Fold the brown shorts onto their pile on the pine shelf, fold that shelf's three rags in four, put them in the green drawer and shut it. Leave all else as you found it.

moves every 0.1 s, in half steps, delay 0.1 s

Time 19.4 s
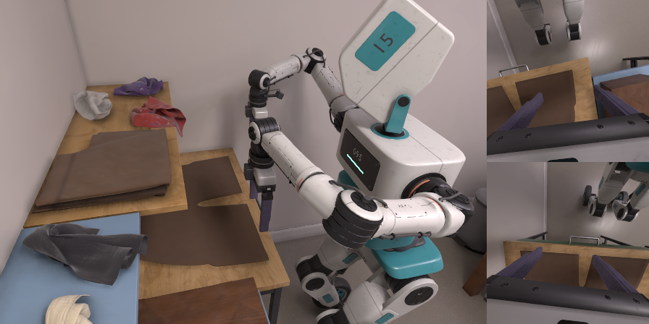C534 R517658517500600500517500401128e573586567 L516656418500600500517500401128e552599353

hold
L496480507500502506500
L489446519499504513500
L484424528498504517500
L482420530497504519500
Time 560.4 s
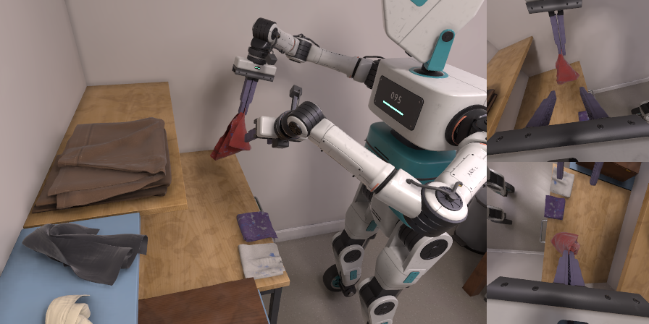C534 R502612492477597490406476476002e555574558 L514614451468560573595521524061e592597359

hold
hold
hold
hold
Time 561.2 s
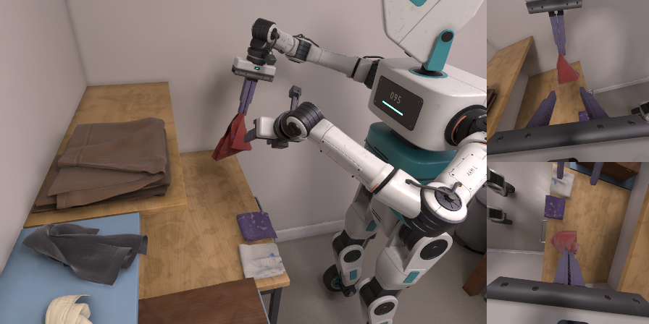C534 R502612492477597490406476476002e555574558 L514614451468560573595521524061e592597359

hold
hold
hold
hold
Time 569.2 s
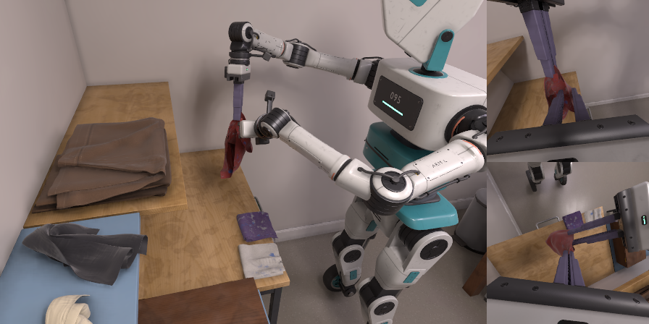C534 R499615486498597475477475406002e552577550 L507626481476556579597507524020e580604380

L500500500500500500509
hold
hold
L500500500500500500497
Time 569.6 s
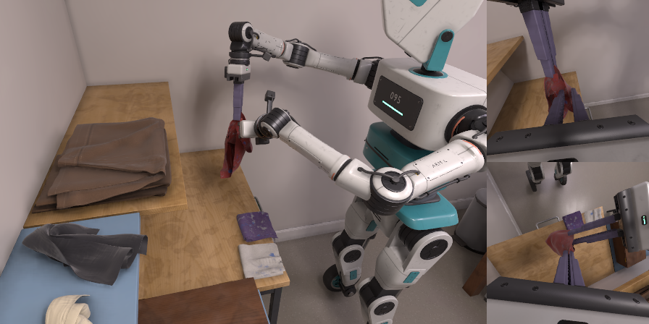C534 R499615486498597475477475406002e552577550 L507626481476556579597507524018e580604380

hold
hold
hold
L500500500500500500497
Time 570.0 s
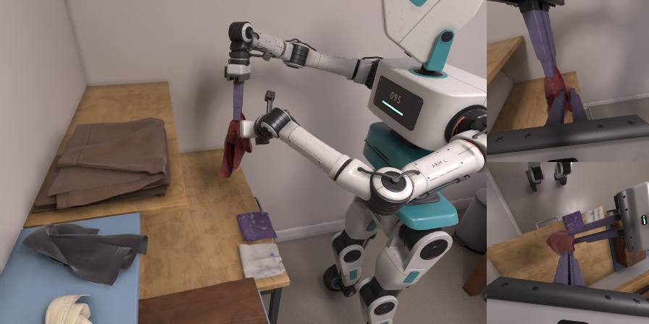C534 R499615486498597475477475406002e552577550 L507626481476556579597507524014e580604380

hold
L500500500500500500497
hold
L500500500500500500497
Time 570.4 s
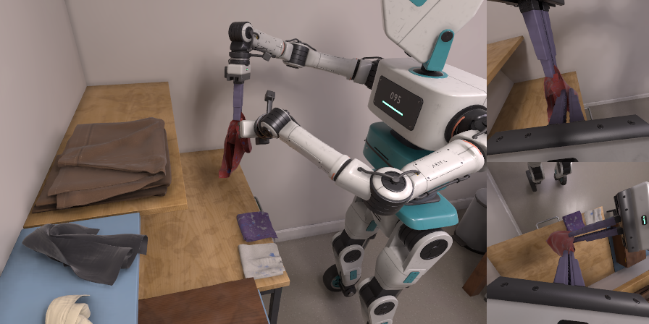C534 R499615486498597475477475406002e552577550 L507626481476556579597507524007e580604380

hold
hold
hold
hold
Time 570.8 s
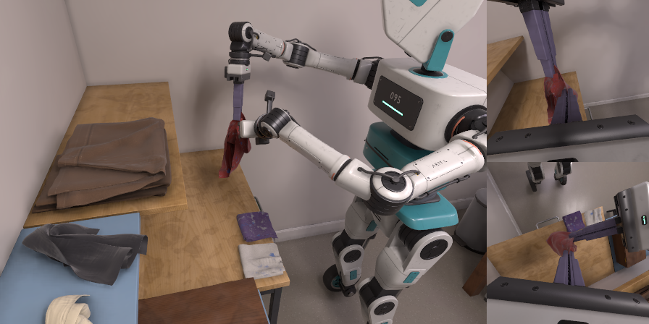C534 R499615486498597475477475406002e552577550 L507626481476556579597507524002e580604380

hold
hold
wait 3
R502502501501510496500 L497500497496500502500
R505502504502518491500 L494502495492500503500
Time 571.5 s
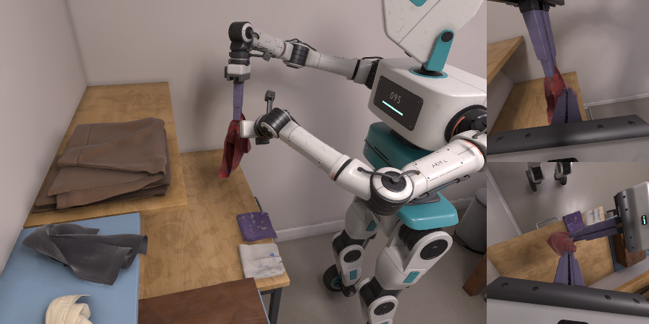C534 R499615486498597476474476407002e552577549 L507626480476557579597507524002e580603380

R506502505501520490500 L494502495490498502500
R503502505501522490500 L494502495489498501500
R503502505501522490500 L494502495489500501500
R506502505501522490500 L494502495490500502500
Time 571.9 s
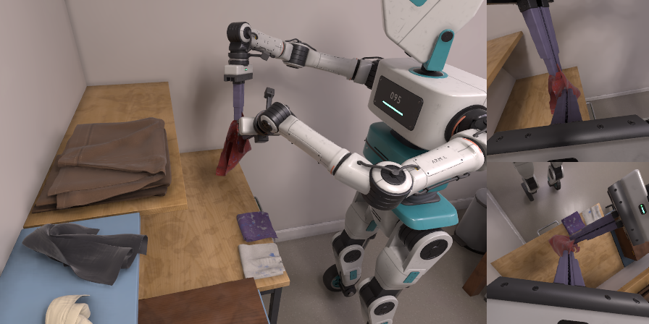C534 R500615487501597476459479411002e552577549 L506626479475562574596510524002e579601381

R506502505501522490500 L497502495490498502500
R505502507501522490500 L497502495489498501500
R503502505501520490500 L497502495489498501500
R502502507501520490500 L500502494489498501500
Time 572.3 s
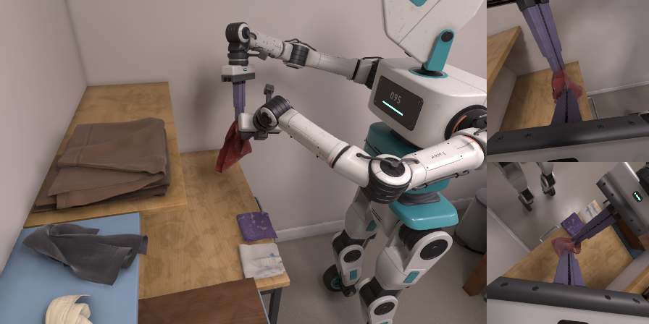C534 R501616489505597476442484420002e552577549 L505626478473568568596514524002e578596383

R502502504497522492500 L502502494490498499500
R502502504494522495500 L500502494489498498500
R502502504494522495500 L500502494489498498500
R500502506493522496500 L501502493489500498500
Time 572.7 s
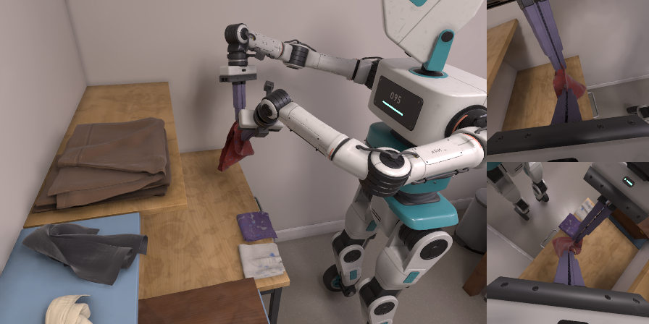C534 R501617489506596472428485432002e553579552 L505626477473573562596515525002e577592384

R500502506493522496500 L501500493490500499500
R499500504493522496500 L501500493489498498500
R499500504493522496500 L501500493489498498500
R500502506491522498500e512504532 L501502493489498498500
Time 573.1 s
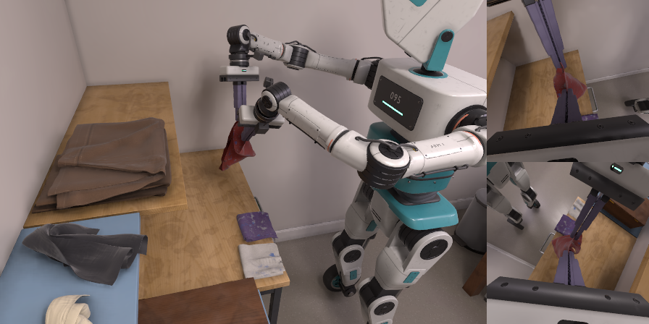C534 R501618490503594466418483446002e554581557 L505626476473578556596516524002e576589386

R499502507491522498500 L501500493489498498500
R499502507493522496500 L502500491489498498500
R496502507493522496500 L502502491489498498500
R496502507491522498500 L501500490489498498500
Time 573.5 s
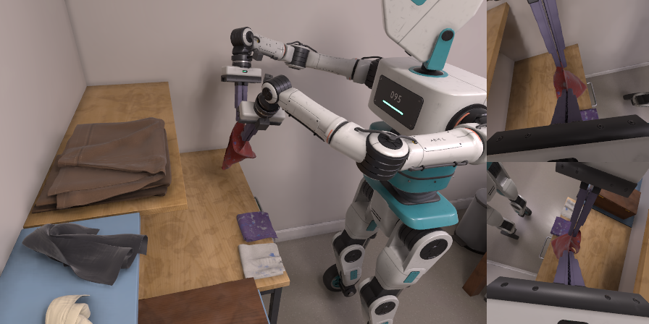C534 R501619491499592461409483462002e556582562 L506626475473582550596517524002e575585389

R496502510491522498500 L504500490489498498500
R496502510494522498500 L504500490489498498500
R495500509496514499500 L501502490490498499500
hold
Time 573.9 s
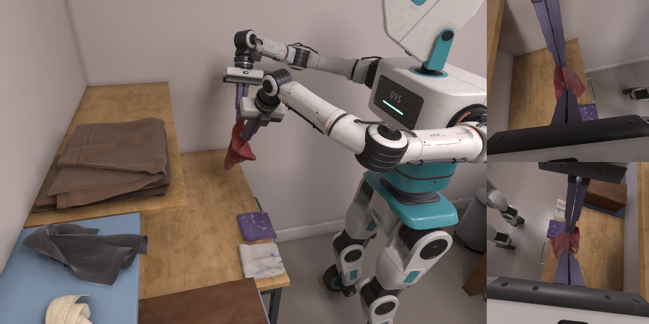C534 R501620491495590456405483476002e559584567 L506625474473586544596518524002e575582391

hold
L501504493
hold
hold
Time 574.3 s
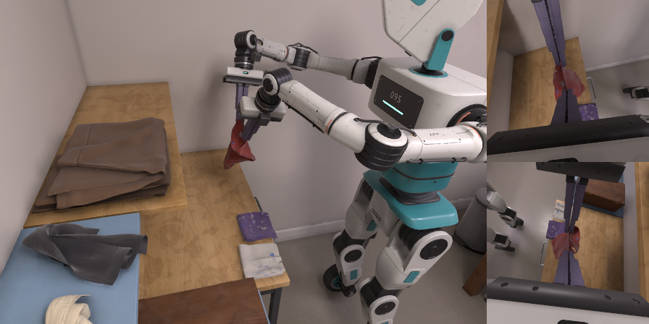C534 R501620491495590456405483476002e559585567 L506625474473586544595518524002e575582391

hold
hold
hold
L502506489
R496498510 L503506484494498498500
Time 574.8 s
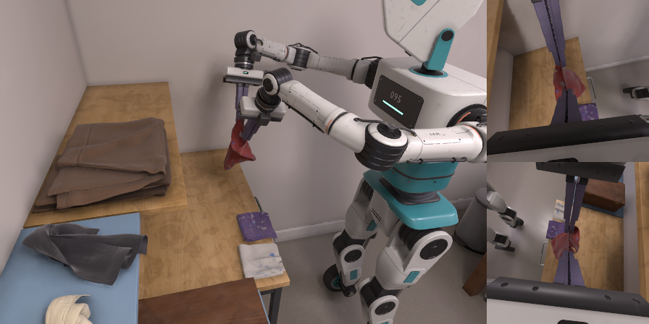C534 R501620491495590456405483476002e559585567 L506625474473586544595518524002e575582391

R495498512 L504508480493498496500
L504508480491498498500
R494496513 L504510477491498498500
R494496516 L503510476490498496500
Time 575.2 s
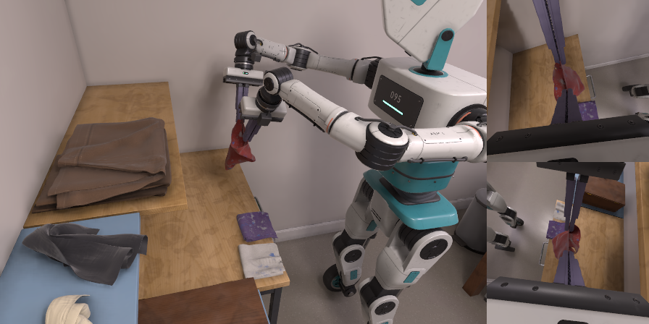C534 R501620492495589455405483476002e559585567 L507625472473587541595518524002e575581390

L503510476490498496500
R494498516 L504510477490498496500
R494498516 L505510476490498496500
R494498516 L505510476490498496500
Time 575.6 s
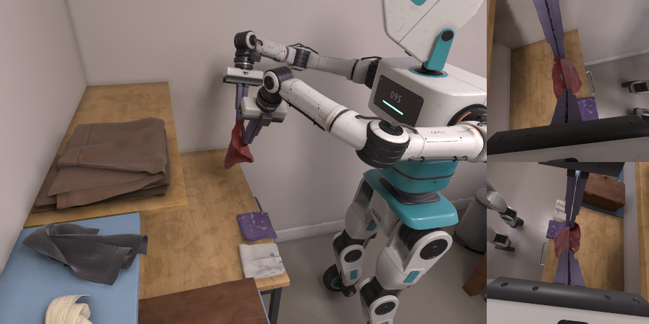C534 R501620492495589455405483476002e559585567 L507626470474589537595518524002e575580391

R493496518 L504510474490498496500
L503510476
R493496515 L503510476490498496500
R493498515 L505510476490496496500
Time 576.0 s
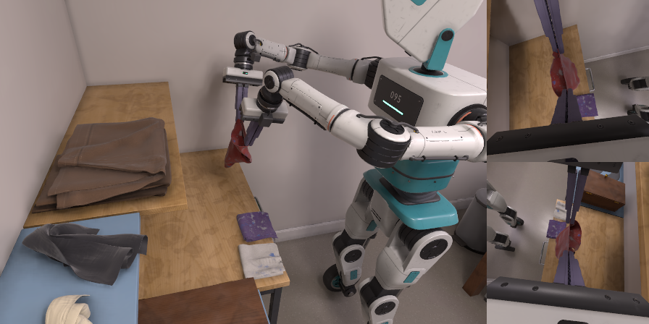C534 R501620493495589455405483476002e559585568 L508627467475590534596518524002e575580390

R493498518 L505510476490496496500
L504510474490498496500
R494496516 L504510474490498496500
R494498516 L504510477490498496500
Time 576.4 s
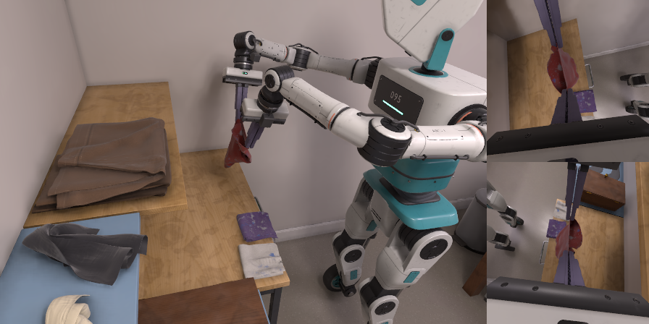C534 R500621494495589455405483476002e559585568 L508627465475592530595518524002e575579390

R494498516 L504508477490498496500
L504508477490498496500
L504502493
R500500500
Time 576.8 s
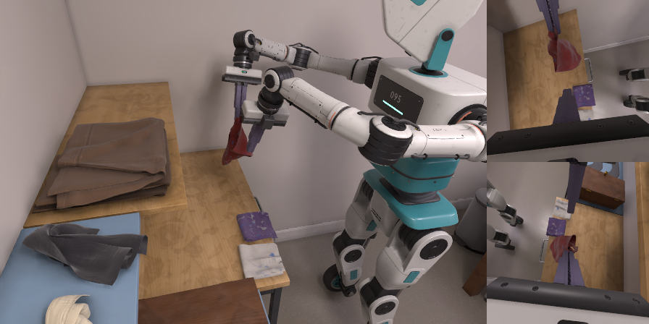C534 R500620496494590456405482476002e560585569 L509629461477594525595518524000e575578390

hold
hold
R500500500 L500500500
hold
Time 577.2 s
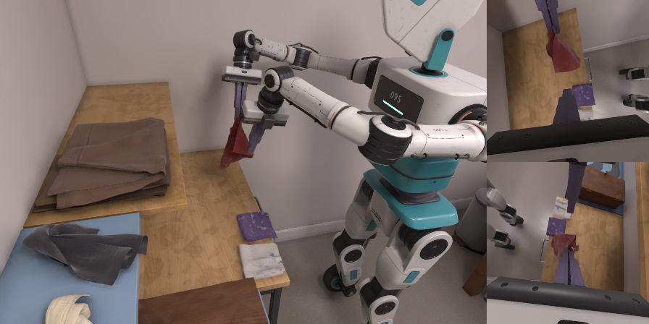C534 R500620496494590456405482476002e560585569 L509629461477594524595518524000e575578390

hold
hold
hold
hold
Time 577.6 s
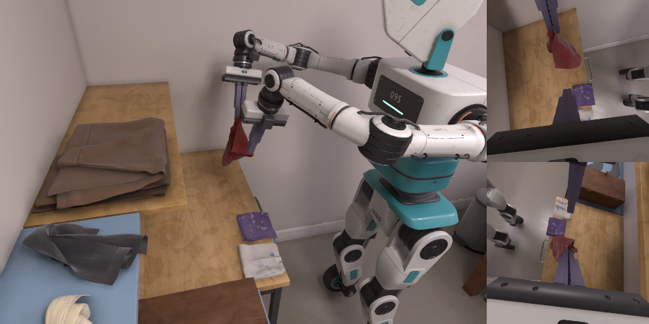C534 R500620496494590456405482476002e560585569 L509629461477594524596518524000e575578390

hold
hold
hold
hold
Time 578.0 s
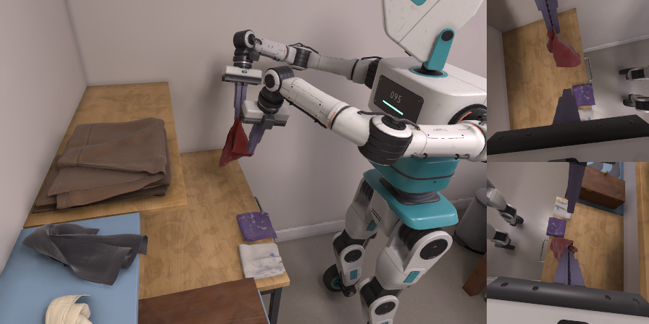C534 R500620496494590456405482476002e560585569 L509629461477594524596518524000e575578390

hold
hold
hold
hold
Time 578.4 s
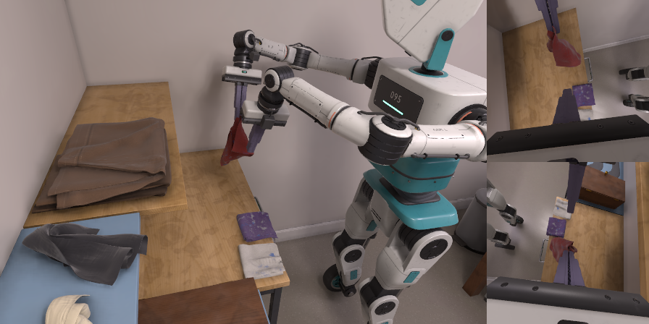C534 R500620496494590456405482476002e560585569 L509629461477594524596518524000e575578390

hold
hold
hold
hold
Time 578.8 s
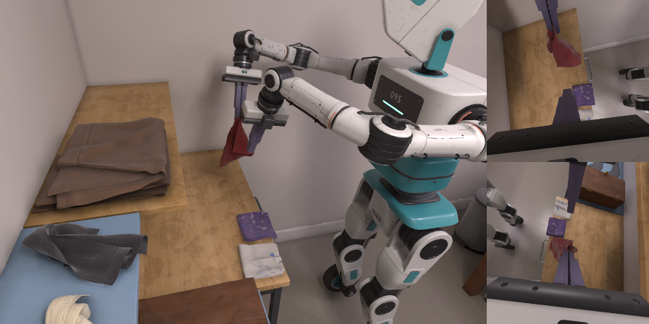C534 R500620496494590456405482476002e560585569 L509629461477594524596518524000e575578390

hold
hold
hold
hold
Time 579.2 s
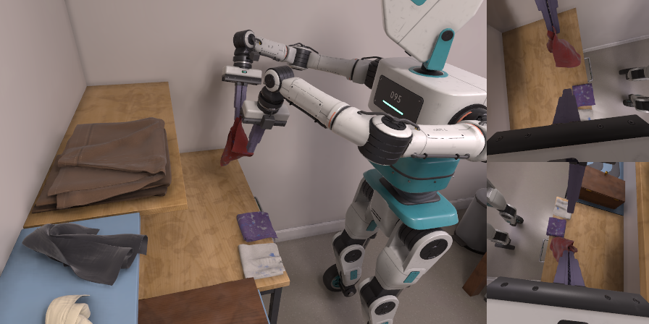C534 R500620496494590456405482476002e560585569 L509629461477594524596518524000e575578390

hold
hold
R500498497503492503500 L500500503509500502506
R500496494505482507500 L502500504517502502507
